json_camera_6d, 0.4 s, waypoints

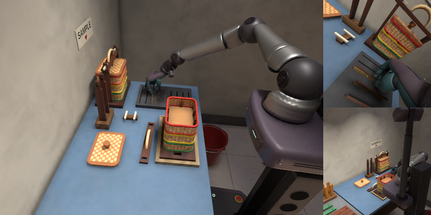R -46 -86 1167, -6 77 63, -100 -8 1, 0, tips 15 40 124, 20 55 124, 4 55 124, -10 40 66, -21 39 59. Base. Camera 717, 6 -77 -63
{"arm": {"position": [-0.046, -0.086, 1.167], "rotation": [-0.057, 0.631, -0.774, -0.996, -0.084, 0.006], "gripper": 0.000, "thumb": [0.015, 0.040, 0.124], "index": [0.020, 0.055, 0.124], "middle": [0.004, 0.055, 0.124], "ring": [-0.010, 0.040, 0.066], "little": [-0.021, 0.039, 0.059]}, "base": [0.000, 0.000, 0.000]}

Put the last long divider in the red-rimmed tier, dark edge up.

{"arm": {"position": [-0.044, -0.110, 1.146], "rotation": [-0.058, 0.631, -0.774, -0.996, -0.085, 0.006], "gripper": 0.000, "thumb": [0.015, 0.051, 0.120], "index": [0.020, 0.051, 0.123], "middle": [0.005, 0.051, 0.121], "ring": [-0.010, 0.040, 0.066], "little": [-0.021, 0.039, 0.060]}, "base": [0.000, 0.000, 0.000]}
